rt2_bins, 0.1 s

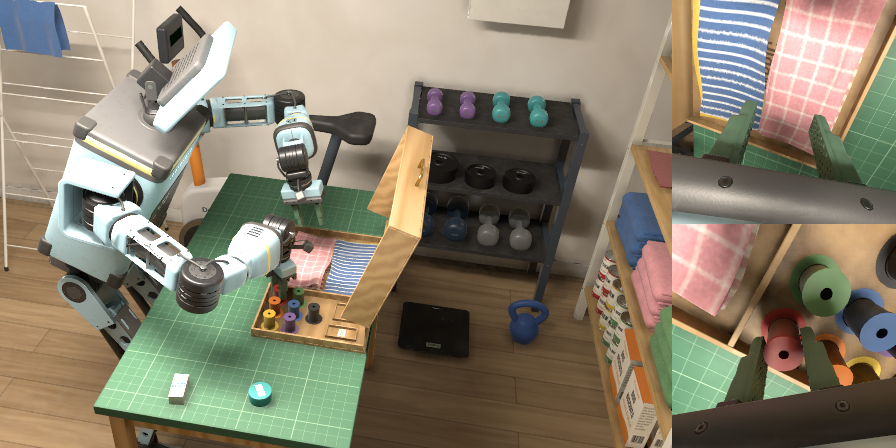R 453 -121 44, 0 2 -100, 71 -71 -1, 31. L 501 71 155, 25 1 -97, -97 0 -25, 50. Base. Camera 796 -1520 1280, -11 81 -57, 98 17 4

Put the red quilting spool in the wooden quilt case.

0 128 128 128 128 128 128 156 128 128 128 128 128 128 139 128 128 128
